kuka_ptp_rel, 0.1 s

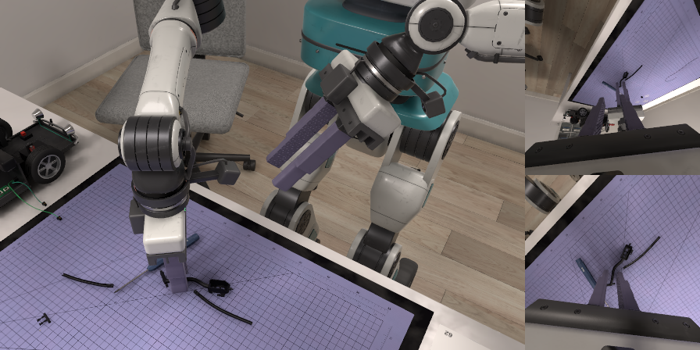R joints 79 -5 -87 28 -99 82 -97, 609 -47 19, 0 0 -100, 76 65 0, 20. L joints 98 47 -98 123 -109 50 -143, 477 47 186, 42 -49 -76, 73 68 -3, 36. Torso joints 297. Camera 882 277 601, -62 -40 -68, -55 84 1

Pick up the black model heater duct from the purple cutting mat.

R: GRIP(0.2)
